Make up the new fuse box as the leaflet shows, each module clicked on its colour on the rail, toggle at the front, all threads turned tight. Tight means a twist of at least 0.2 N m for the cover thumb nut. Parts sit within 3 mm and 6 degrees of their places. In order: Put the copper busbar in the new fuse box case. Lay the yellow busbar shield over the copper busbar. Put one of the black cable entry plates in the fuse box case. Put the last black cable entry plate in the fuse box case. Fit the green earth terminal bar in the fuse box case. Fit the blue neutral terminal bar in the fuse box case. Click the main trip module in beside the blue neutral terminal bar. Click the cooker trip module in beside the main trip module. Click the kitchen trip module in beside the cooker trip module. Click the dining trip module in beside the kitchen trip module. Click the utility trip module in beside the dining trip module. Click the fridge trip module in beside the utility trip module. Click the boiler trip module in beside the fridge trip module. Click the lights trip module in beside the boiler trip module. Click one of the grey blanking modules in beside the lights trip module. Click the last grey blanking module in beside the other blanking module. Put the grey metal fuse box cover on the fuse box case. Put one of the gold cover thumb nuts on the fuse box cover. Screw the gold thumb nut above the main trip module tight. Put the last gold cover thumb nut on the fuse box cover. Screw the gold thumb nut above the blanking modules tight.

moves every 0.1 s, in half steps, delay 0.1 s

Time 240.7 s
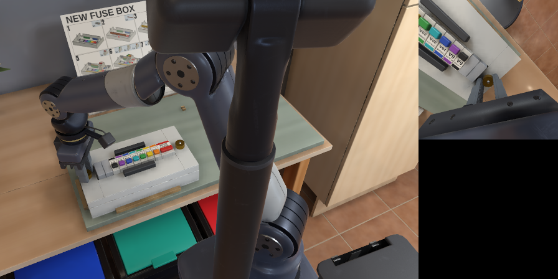C544 R432682405501600499494499400023e498579378

hold
R499498502499502502510
R499498502499502502506
hold
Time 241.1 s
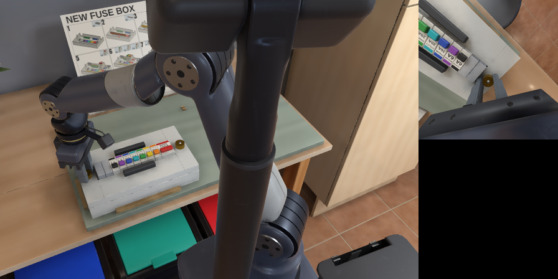C544 R432682405501600498490499401028e498579378

hold
R504492499
R504476499
R502474501
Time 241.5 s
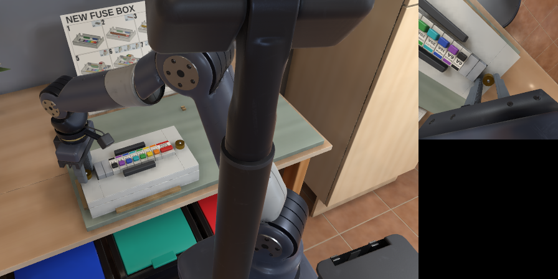C544 R432682406501600498489498401029e498579378

R502486501
R502498501500500500482
hold
hold
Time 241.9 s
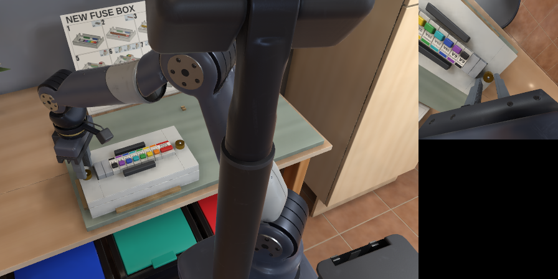C544 R432679406501600498489499401029e499578377

hold
hold
hold
R502498499500474500500
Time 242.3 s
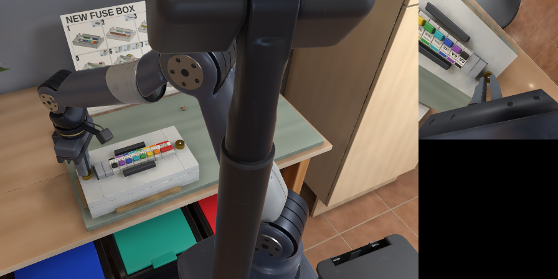C544 R432679406501600499489499401011e499578377

R502498499500426500500
R504498501500394500500
R504500501499388502500
R502500501499384502500
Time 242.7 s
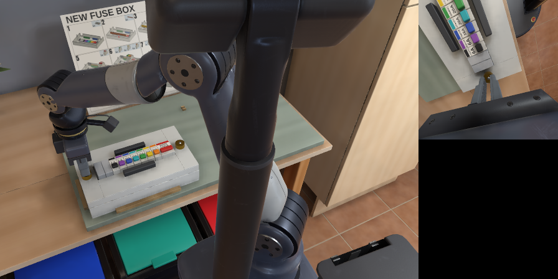C544 R432679406501600499545498411011e499578377

R502498501500384500500
R502498499500384500500
R502500499499384502500
R502500501499384502500
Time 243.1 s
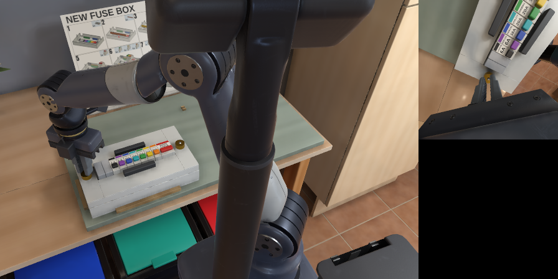C544 R432679406501600499597499477011e499578377

R504498501500384500500
R502498501500384500500
R502498501500384500500
R502500501500384500500
